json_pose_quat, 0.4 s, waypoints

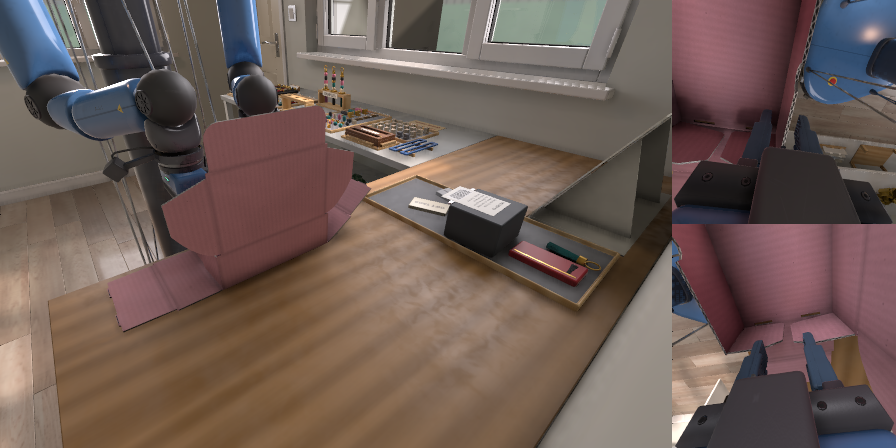R 434 -85 842, -3 -3 -100, 100 -2 -3, 46. L 363 94 814, -3 0 -100, -100 1 3, 30. Base. Camera 963 -205 1158, -66 54 -53, 64 77 0
{"right": {"position": [0.434, -0.085, 0.842], "rotation": [0.000, -0.712, -0.702, 0.021], "gripper": 0.046}, "left": {"position": [0.363, 0.094, 0.814], "rotation": [0.012, 0.705, -0.709, -0.011], "gripper": 0.030}, "base": [0.000, 0.000, 0.000]}

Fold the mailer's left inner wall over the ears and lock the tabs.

{"right": {"position": [0.433, -0.085, 0.834], "rotation": [0.003, -0.712, -0.702, 0.025], "gripper": 0.047}, "left": {"position": [0.366, 0.098, 0.855], "rotation": [0.013, 0.707, -0.707, -0.013]}}
